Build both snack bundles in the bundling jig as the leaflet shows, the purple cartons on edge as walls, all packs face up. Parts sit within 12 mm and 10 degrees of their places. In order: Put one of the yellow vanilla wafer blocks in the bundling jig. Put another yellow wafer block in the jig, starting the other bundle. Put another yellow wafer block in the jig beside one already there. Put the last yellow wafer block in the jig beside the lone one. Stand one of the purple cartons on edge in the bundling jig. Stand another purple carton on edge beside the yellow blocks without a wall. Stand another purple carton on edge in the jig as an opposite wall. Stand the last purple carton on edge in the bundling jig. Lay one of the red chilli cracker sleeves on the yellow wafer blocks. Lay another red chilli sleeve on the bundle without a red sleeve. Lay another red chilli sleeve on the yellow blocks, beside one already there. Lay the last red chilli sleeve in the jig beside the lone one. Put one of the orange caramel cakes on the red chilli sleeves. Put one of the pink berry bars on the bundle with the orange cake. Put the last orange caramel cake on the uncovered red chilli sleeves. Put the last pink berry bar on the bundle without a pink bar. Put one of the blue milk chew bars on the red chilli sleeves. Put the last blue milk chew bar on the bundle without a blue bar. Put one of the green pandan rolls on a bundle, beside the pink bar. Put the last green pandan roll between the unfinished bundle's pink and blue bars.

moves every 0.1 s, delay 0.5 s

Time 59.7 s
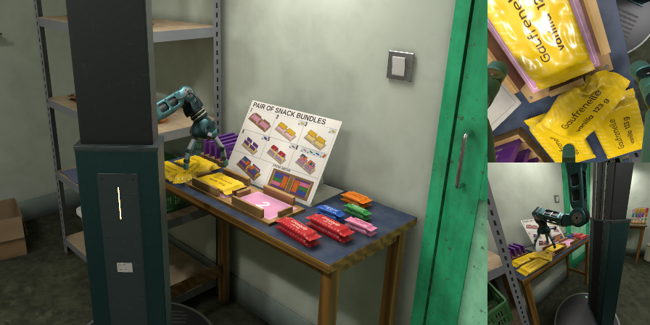C520 R465664699497600502402497521148t500416652i573542652m427542652e412612648

R490500511
R496500504
hold
hold
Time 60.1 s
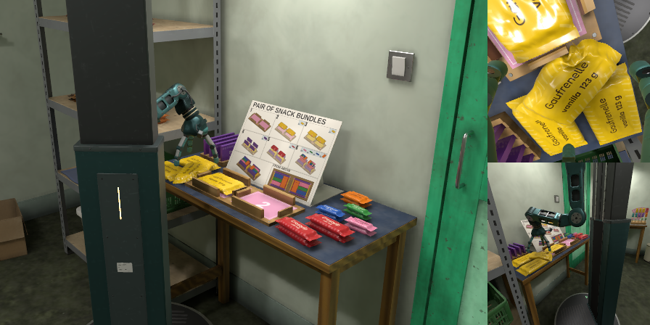C520 R456664708495600503402494521148t500415652i573542653m427542653e415612650

R500508500
R500515501
R499520501
R499520501500501501500
R499520500
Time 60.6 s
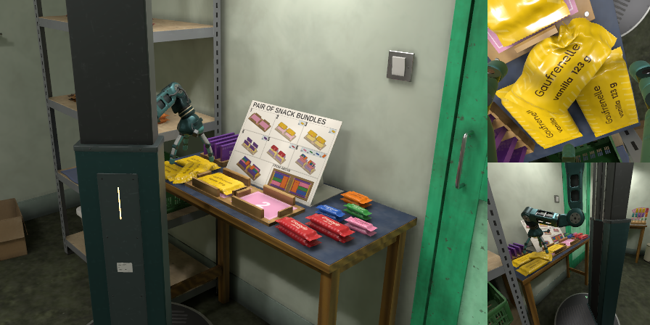C520 R453664711494600504402493521148t500415652i573542653m427542653e415612651

R500517501
R500510501
R500504500
hold
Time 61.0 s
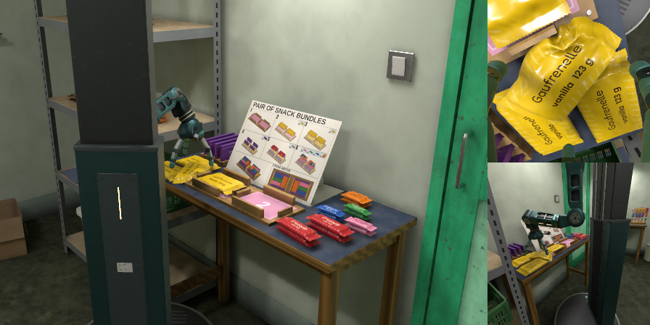C520 R453671711494600504402493521148t500415652i573542653m427542653e415612651

hold
R500499500501500500500t500504500i498499500m503498500
R500500499t500509500i493496500m507496500
R501500499501500501500t500512500i490494500m510494500
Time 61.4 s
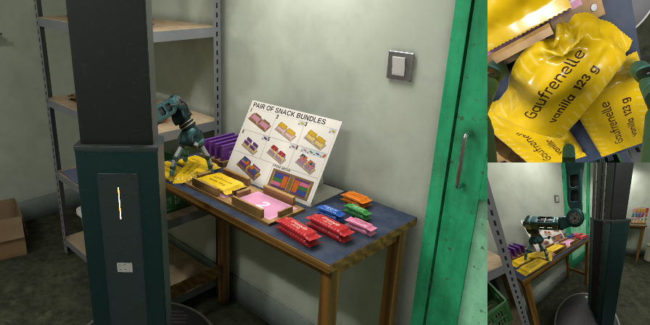C520 R452676712493600504403492522148t500415652i573542653m427542653e416612652

R501500499t500510500i490494500m509495500
R500500499501500501500t500508500i491495500m509495500
R499501499501500501500t500506500i491495500m509495500
R500501498501501501500t500506500i490495500m509495500
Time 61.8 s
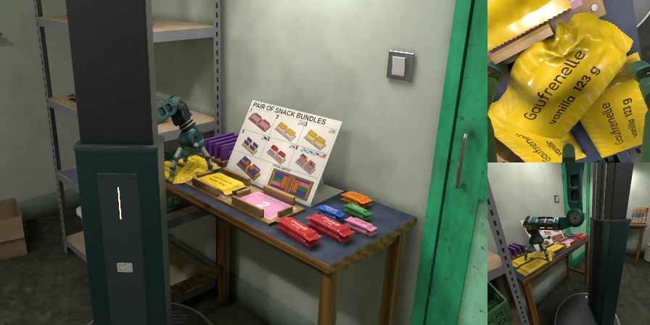C520 R452676711493600505403492522148t500418653i571541653m429541653e415612651

Rt500507500i490494500m509495500
R500500499501500501500t500508500i496498500m508495500
R500500499501500501500t500509500i496498500m504498500
Rt500509500i497498500m503498500
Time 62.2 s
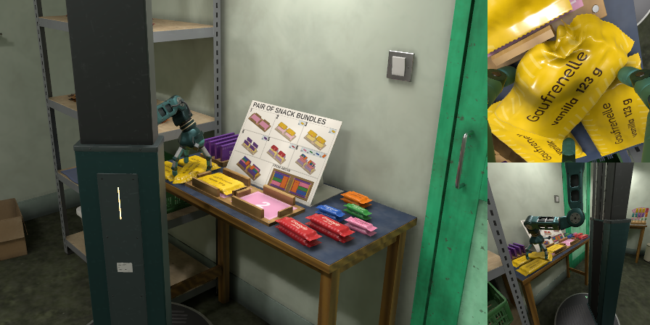C520 R453677711492599506403491521121t500430652i559534653m440534653e415612651

R500500499501500501500t500501501i494496500m505497500
R500500499t500505500i487493499m512493499
R500501498501501501500t500510500i482490498m518490498
Rt500513499i483490497m517490497
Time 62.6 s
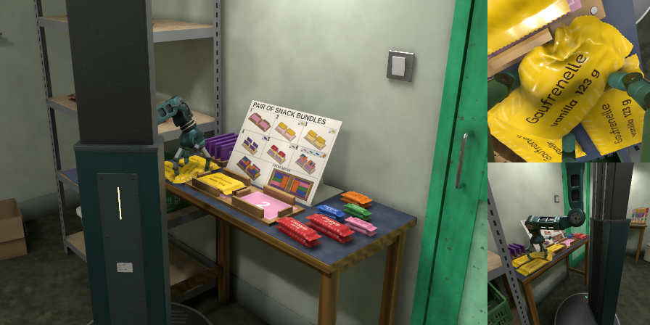C520 R453677711490599507403489522105t500436652i551530653m449529653e415612650

R501500499501501500500t500510499i488493498m511493498
R501500499502500501500t500508499m507496499
Ri495497500m504498500
Ri497498501
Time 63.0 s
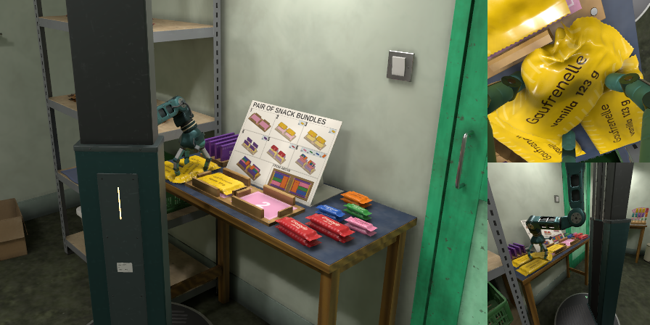C520 R453677710489599508403487522095t500440653i547527653m454527653e414612650

Ri498499501m502499501
Rt500502500
Ri499499500m501500501
hold
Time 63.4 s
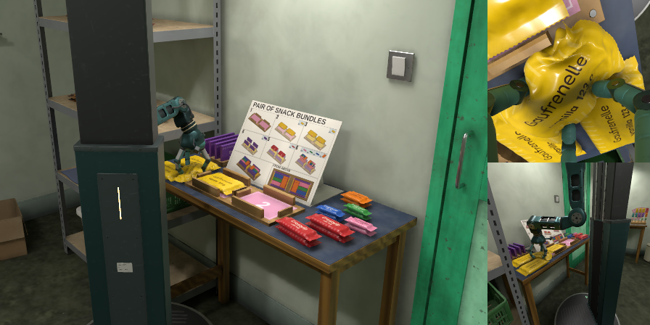C520 R453677710488599510404486522066t500452652i533519651m467519651e414612649

hold
Rm501500500
Ri499500500
hold
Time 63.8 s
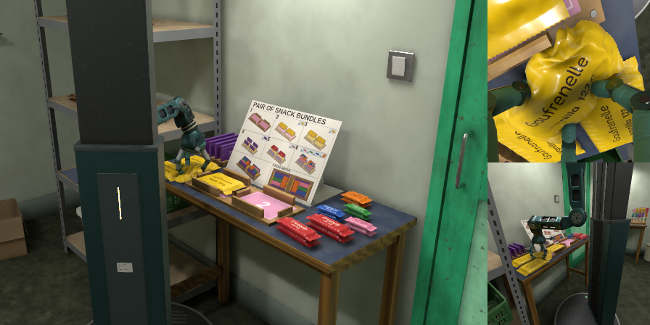C520 R453677710488599510404486522066t500453652i534519652m467519653e414612649

Rt500501501
hold
Rt500501500
R500497500
R500494500
R500489500
R500484500499501499500
R499477500496502495500
R499472501492503491500
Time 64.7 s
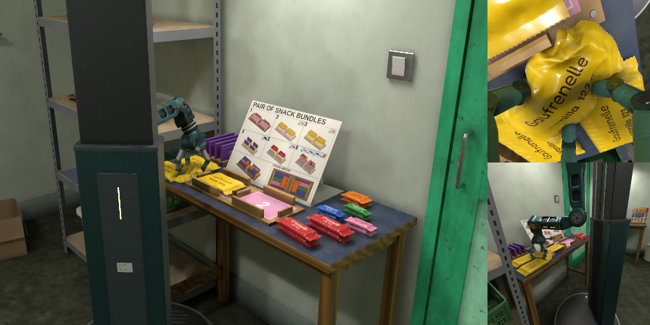C520 R453677710488599510404486522067t500452653i534520653m467519653e414612649

R499480502494503493500
R499493502497501497500t500502500i505503500m494503500
Rt500496500i511506500m489506500
Rt500491500i514508500m486508500
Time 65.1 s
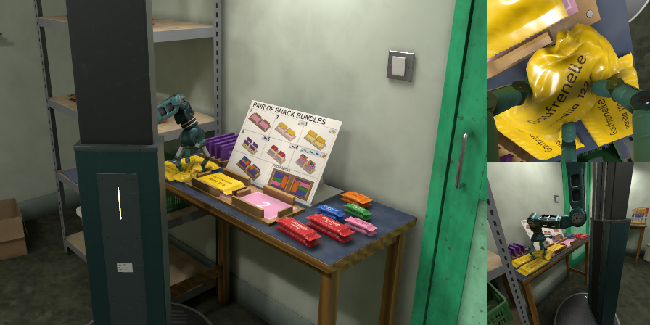C520 R453672709489599509404487523067t500452652i534520653m467519653e414612649

hold
hold
hold
hold
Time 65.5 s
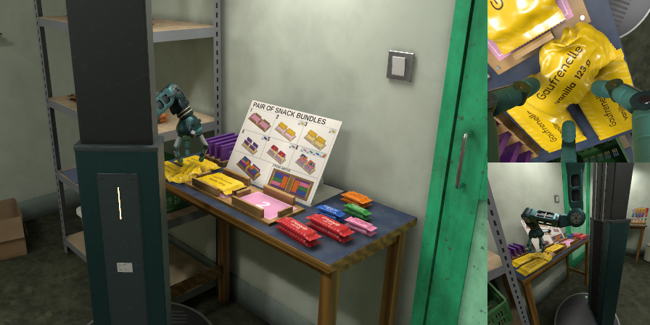C520 R453665710498600503404497526068t500454652i535520653m465520653e415612651

hold
hold
hold
hold
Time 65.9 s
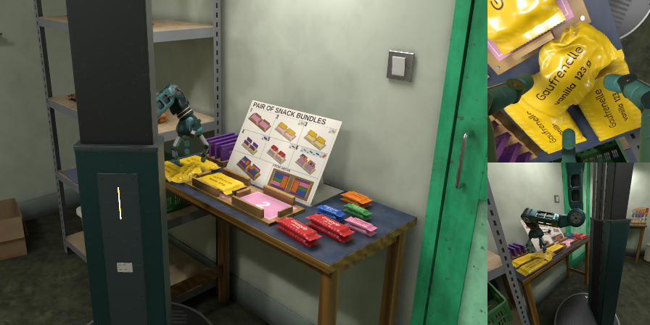C520 R453665710497600503404497526093t500445652i547527653m453527653e415612651

hold
hold
hold
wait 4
Rt500493500
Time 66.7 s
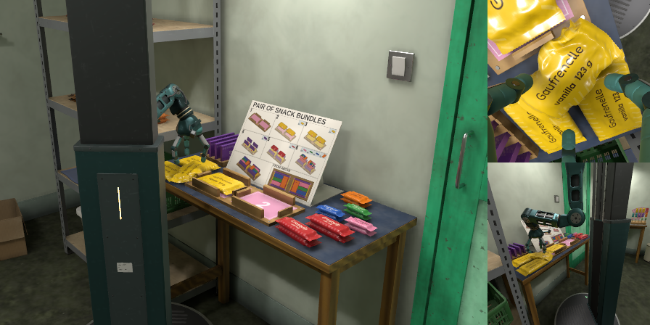C520 R453665710497600503404497526093t500445652i548527653m453527653e415612651

Rt500499501
Rt500499501
Rt500500501
hold
Rt500498501
Rt500498501
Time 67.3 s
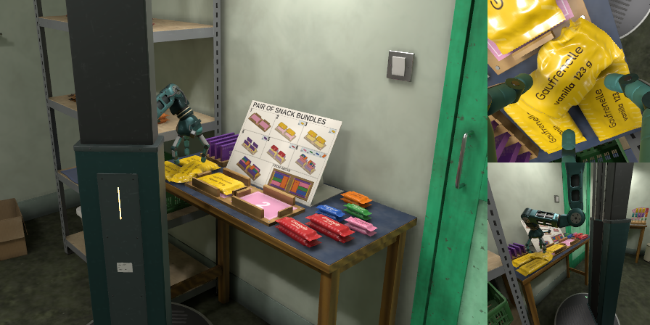C520 R453665710497600503404497526095t500442652i548527653m453527653e415612651

Rt500497501
Rt500497500
Rt500496500
Rt500496500
hold
Rt500497500
Rt500497500
hold
R500500499t500498500
Rt500498500
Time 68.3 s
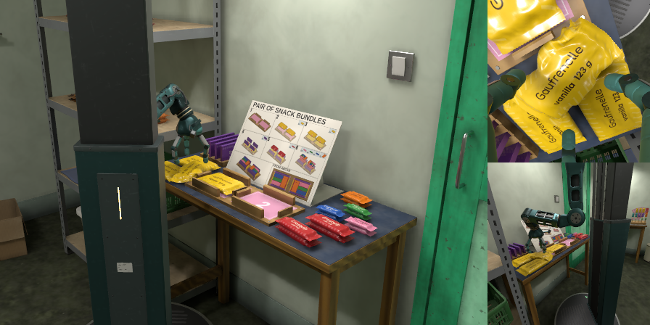C520 R453665710497600503404497526101t500434654i548527653m453527653e415612651

Rt500498500
Rt500498500
Rt500498500
R499501500t500498500
R497503501t500498500
R496505502t500498500
R496505502500499499500t500498500
R496505502t500498500
R496506501t500497500
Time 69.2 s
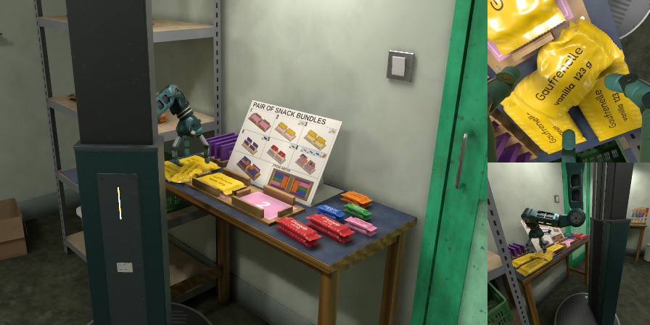C520 R452666710497600503404497526104t500429654i548527653m453527653e415612651

R496506501501500500500
R496505501t500497500
R496505502501499499500t500497500
R496505502t500497499
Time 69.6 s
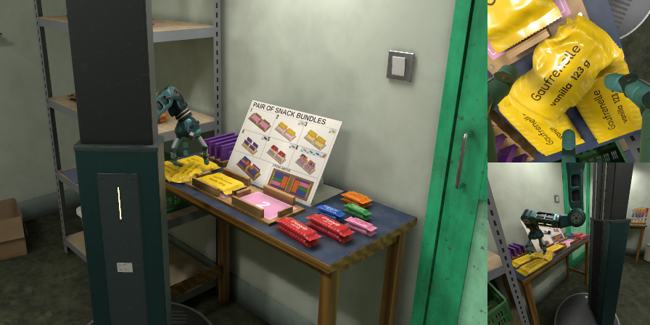C520 R451668710498600503403497525106t500426654i548527653m453527653e415612650

R496504501t500496499
Rt500496499
hold
Rt500497500
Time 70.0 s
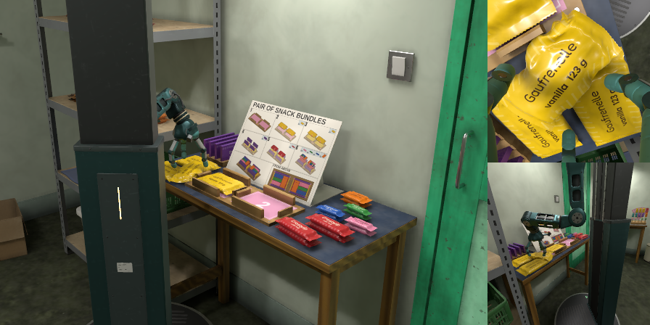C520 R449670711499600504403498525108t500422654i548527653m453527653e415612650

Rt500497499
Rt500496499
R500502500t500495498
R500506500t500497499
R500509500t500498499
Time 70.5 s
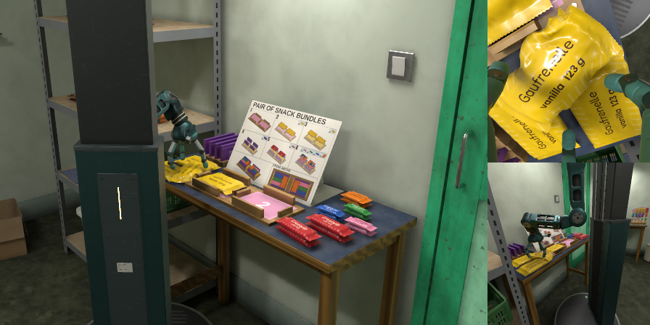C520 R448671711499600504403498524112t500416653i548527653m453527653e415612649

R500510500
R500509500
R500509500
R500510500
R500510500
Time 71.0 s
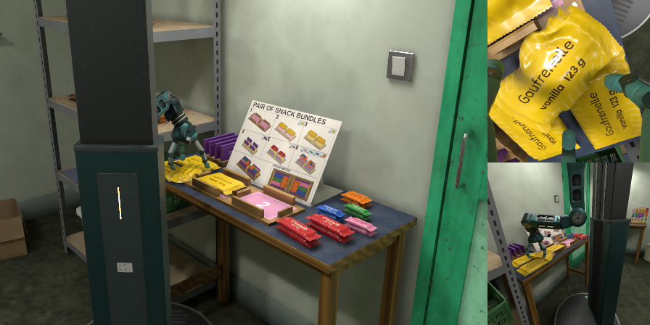C520 R448673711499600504403498524115t500411652i548527653m453527653e415612649

R500508500501500501500
Rt500501500
R500502500500500500500t500500501
Rt500501501
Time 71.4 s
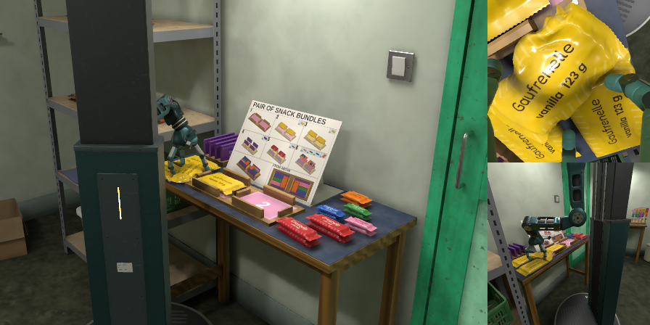C520 R448677711499600504403498524116t500411651i548527653m453527653e415612650

Rt500502502
Rt500501500
Rt500499499
hold
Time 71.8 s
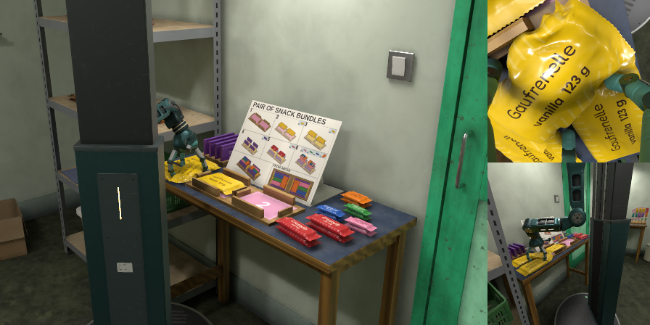C520 R448679711499600505403498524116t500411651i548528652m453527653e415612650

R500501499t500499498
Rt500498498
Rt500497498
Rt500500501
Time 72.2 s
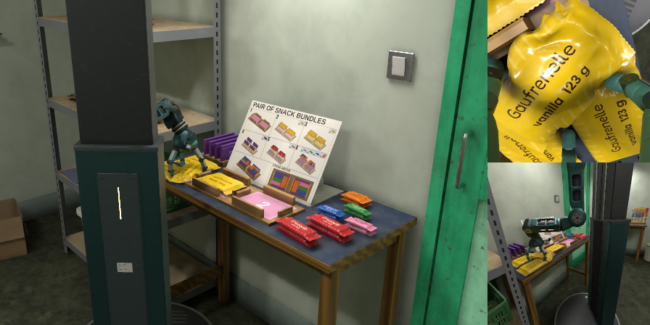C520 R448679711499600504403498524116t500411652i548528652m453527653e415612650

Rt500505503
hold
Rt500505503
hold
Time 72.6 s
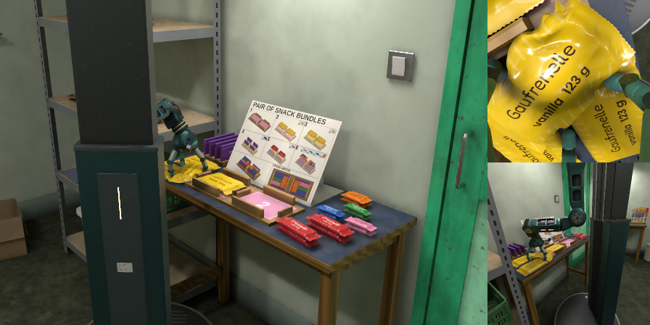C520 R448679711499600504403498524117t500410650i548528652m453527653e415612650

Rt500503502
Rt500507500i497498500m503498500
Rt500513500i496498500m504498500
Rt500515500i496498500
Rt500517501i496497500m504498500
Rt500516500i496498500
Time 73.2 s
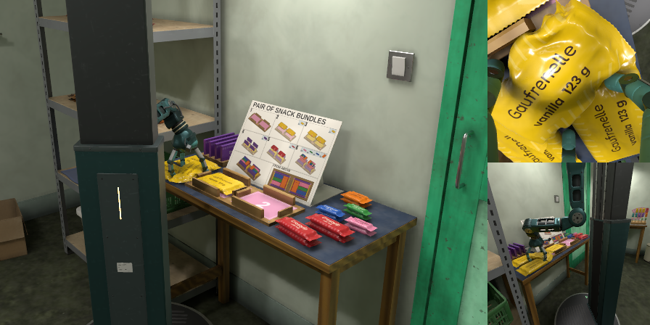C520 R448679711499600504403498524115t500412652i548528652m453527653e415612650

Rt500517500
Rt500516500
Rt500515500
Rt500502500m502499500
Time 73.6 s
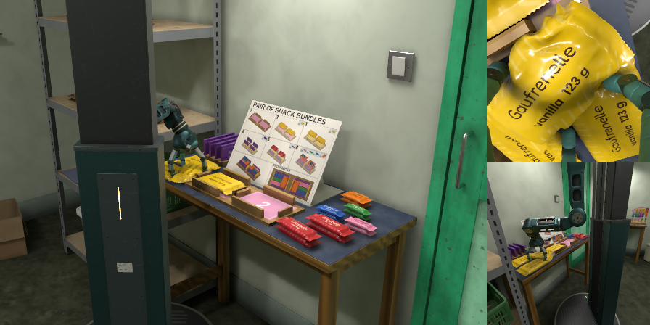C520 R448679711499600504403498524105t500422652i546526652m456526653e415612650

Rt500505500i490494499m510494498
Rt500510499i482490497m518490496
Rt500515499i480488496m519489496
Rt500515498i483490496m515491496
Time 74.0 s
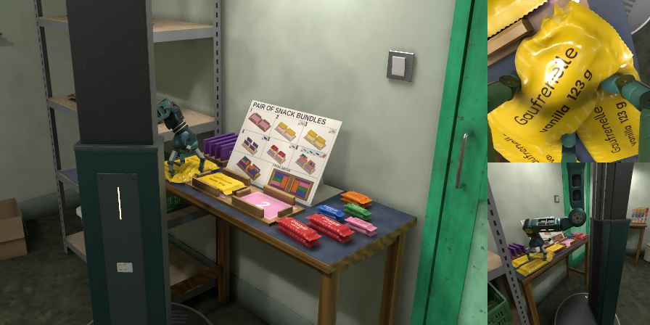C520 R448679711498600504403497524088t500442652i544525653m458524653e415612650

Rt500510499i490494498m509495499
Ri495497500m504498500
R501500500t500503500i498499501m501499501
R502500499m500500501
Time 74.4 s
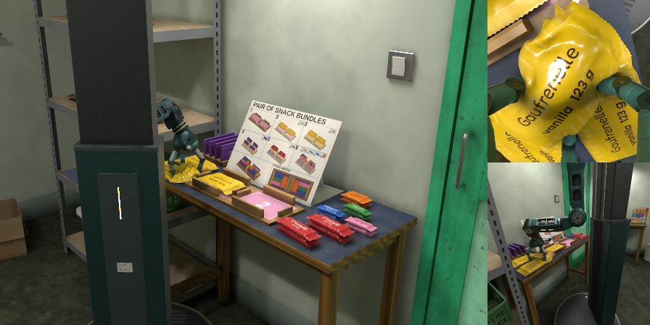C520 R448679711498600504403497524069t500449652i535520652m468518651e415612650

R502500499t500501500i499499500m500500501
R502501499501500500500i499499500m500500501
R502501499t500501500i499500500
R502500499501501499500m500500501
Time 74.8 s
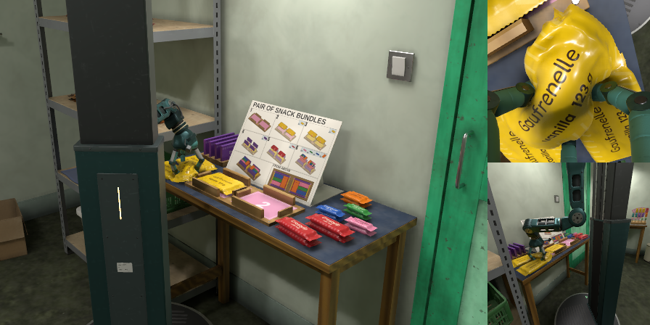C520 R448679711498600504403497524050t500458651i527516651m476514650e415612650

R502500499t500500501i499500500
R502500499
R503501499
hold
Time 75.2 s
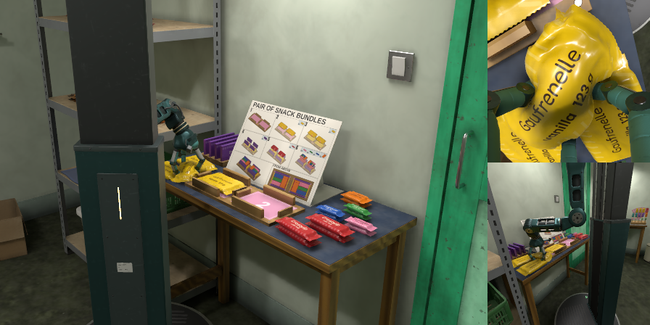C520 R449679711498600505403497524053t500458652i528516652m474515652e415612649

R502500499
R502500499
R503500499501500499500
R502500499
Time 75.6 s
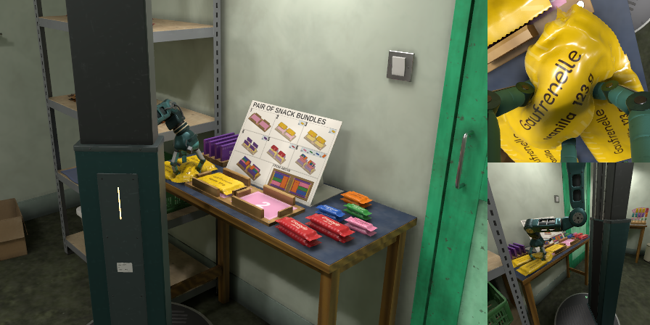C520 R450679710499600506403498525056t500456653i529517652m473516653e415612649

R502500498
R502501499
R503501499
R503500499
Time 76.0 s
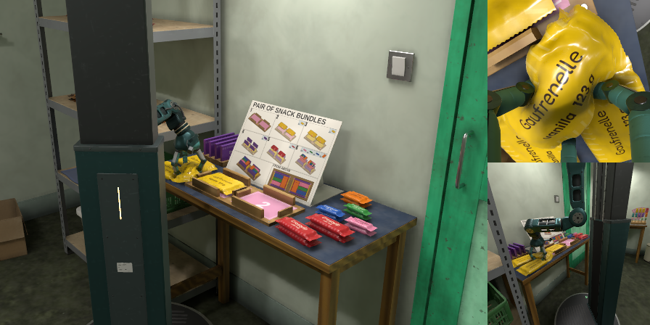C520 R451680710499600506403498525056t500456653i529517652m473516653e415612649

R502500499501501500500
R502500499
R502500498
R502501498500500499500
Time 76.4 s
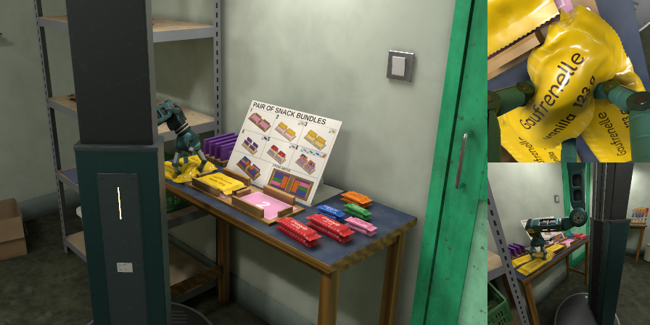C520 R451680710500600507403498525056t500457653i529517652m473516653e415612648

hold
hold
R501500500
hold
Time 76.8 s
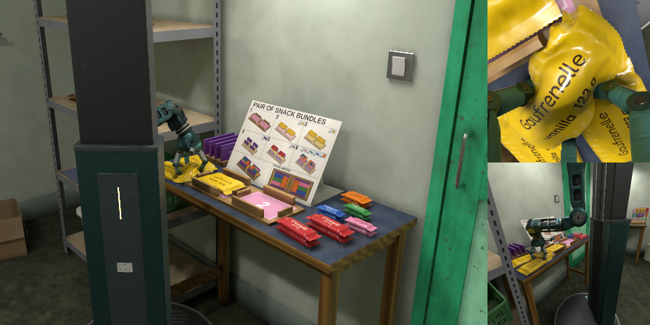C520 R452680710500600507404498526056t500457653i529517652m473516653e414612648

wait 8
R500498500
R500495500
R500493499
R500492499
R500489500
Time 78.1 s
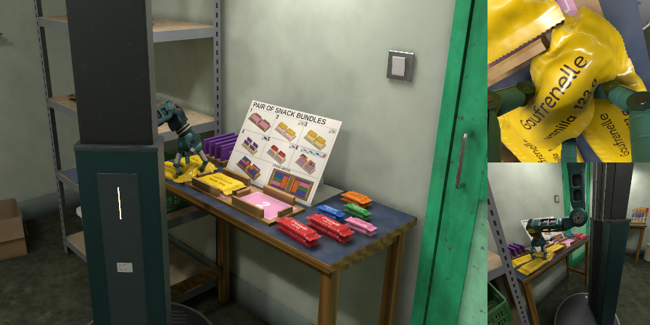C520 R453680709500600507404498526056t500457653i529517652m473516653e414612648

R500486500
R500484500
R501483500499500500500
R501483501495501500500
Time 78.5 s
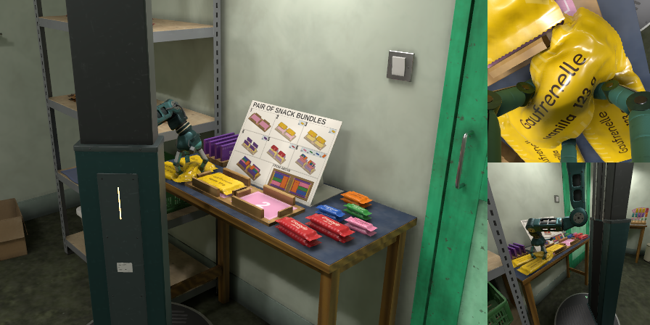C520 R453678709500600507404499526056t500457653i530517652m473516653e414612647

R500485502493502501500
R499491502495501501500
R500497501
R500499500499500500500
